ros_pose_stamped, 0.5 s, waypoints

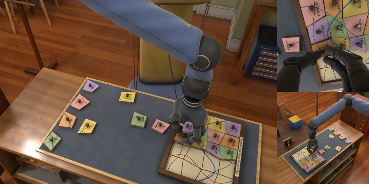R 818 -25 864, 0 0 -100, 60 80 0, 5, tips 0 -14 177, 15 14 178, -15 12 178. Base. Camera 1330 -193 1646, -68 1 -74, 1 100 0
pose: {position: {x: 0.8182, y: -0.0252, z: 0.8635}, orientation: {x: -0.315, y: -0.949, z: 0.001, w: 0.000}}
gripper: {position: 0.0047}
thumb: {thumb_x: 0.0000, thumb_y: -0.0142, thumb_z: 0.1772}
index: {index_x: 0.0152, index_y: 0.0140, index_z: 0.1784}
middle: {middle_x: -0.0152, middle_y: 0.0121, middle_z: 0.1778}
base: {forward: 0.0000, left: 0.0000, turn_left: 0.000}

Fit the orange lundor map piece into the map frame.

pose: {position: {x: 0.8183, y: -0.0269, z: 0.8558}, orientation: {x: -0.297, y: -0.955, z: 0.001, w: 0.001}}
gripper: {position: 0.0032}
thumb: {thumb_x: 0.0000, thumb_y: -0.0132, thumb_z: 0.1762}
index: {index_x: 0.0152, index_y: 0.0125, index_z: 0.1775}
middle: {middle_x: -0.0152, middle_y: 0.0117, middle_z: 0.1778}
